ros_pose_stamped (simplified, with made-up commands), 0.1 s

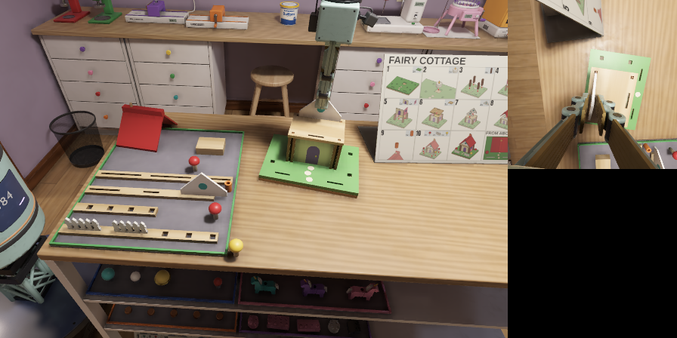R 954 240 179, 0 0 -100, -19 -98 0, 17. Camera 806 -521 578, -3 75 -66, 100 6 2
pose: {position: {x: 0.9541, y: 0.2395, z: 0.1786}, orientation: {x: -0.996, y: 0.095, z: 0.001, w: 0.002}}
gripper: {position: 0.0170}

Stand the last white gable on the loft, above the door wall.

pose: {position: {x: 0.9541, y: 0.2395, z: 0.1906}, orientation: {x: -0.996, y: 0.095, z: 0.001, w: 0.002}}
